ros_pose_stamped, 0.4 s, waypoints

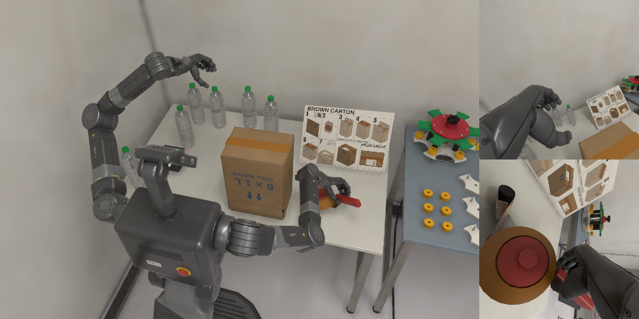R 526 -487 854, -34 -54 -78, 87 -48 -5, 16, tips 14 30 125, 22 62 125, 4 61 125, -12 59 121, -28 59 109. L 519 44 1426, 26 -45 -85, -95 3 -31, 58, tips 15 -10 124, 21 -83 125, 4 -83 125, -12 -84 122, -27 -86 109. Base. Camera -555 -462 2228, 64 25 -73, 29 -95 -7
right_pose: {position: {x: 0.5257, y: -0.4865, z: 0.8544}, orientation: {x: 0.807, y: 0.485, z: -0.299, w: 0.152}}
right_gripper: {position: 0.0163}
right_thumb: {thumb_x: 0.0141, thumb_y: 0.0303, thumb_z: 0.1247}
right_index: {index_x: 0.0222, index_y: 0.0623, index_z: 0.1246}
right_middle: {middle_x: 0.0044, middle_y: 0.0608, middle_z: 0.1245}
right_ring: {ring_x: -0.0120, ring_y: 0.0590, ring_z: 0.1209}
right_little: {little_x: -0.0278, little_y: 0.0588, little_z: 0.1087}
left_pose: {position: {x: 0.5187, y: 0.0437, z: 1.4260}, orientation: {x: 0.642, y: -0.717, z: 0.265, w: 0.055}}
left_gripper: {position: 0.0579}
left_thumb: {thumb_x: 0.0148, thumb_y: -0.0103, thumb_z: 0.1241}
left_index: {index_x: 0.0209, index_y: -0.0831, index_z: 0.1252}
left_middle: {middle_x: 0.0041, middle_y: -0.0832, middle_z: 0.1250}
left_ring: {ring_x: -0.0122, ring_y: -0.0843, ring_z: 0.1217}
left_little: {little_x: -0.0272, little_y: -0.0859, little_z: 0.1090}
base: {forward: 0.0000, left: 0.0000, turn_left: 0.000}

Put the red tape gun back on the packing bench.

right_pose: {position: {x: 0.5260, y: -0.4775, z: 0.8270}, orientation: {x: 0.887, y: 0.382, z: -0.240, w: 0.099}}
right_gripper: {position: 0.0011}
right_thumb: {thumb_x: 0.0141, thumb_y: 0.0609, thumb_z: 0.1116}
right_index: {index_x: 0.0208, index_y: 0.0464, index_z: 0.1188}
right_middle: {middle_x: 0.0044, middle_y: 0.0538, middle_z: 0.1216}
right_ring: {ring_x: -0.0120, ring_y: 0.0539, ring_z: 0.1189}
right_little: {little_x: -0.0277, little_y: 0.0587, little_z: 0.1086}
left_pose: {position: {x: 0.5184, y: 0.0439, z: 1.4261}, orientation: {x: 0.642, y: -0.717, z: 0.265, w: 0.055}}
left_gripper: {position: 0.0582}
left_thumb: {thumb_x: 0.0149, thumb_y: -0.0100, thumb_z: 0.1241}
left_index: {index_x: 0.0208, index_y: -0.0833, index_z: 0.1252}
left_middle: {middle_x: 0.0041, middle_y: -0.0834, middle_z: 0.1251}
left_ring: {ring_x: -0.0122, ring_y: -0.0841, ring_z: 0.1217}
left_little: {little_x: -0.0274, little_y: -0.0862, little_z: 0.1090}
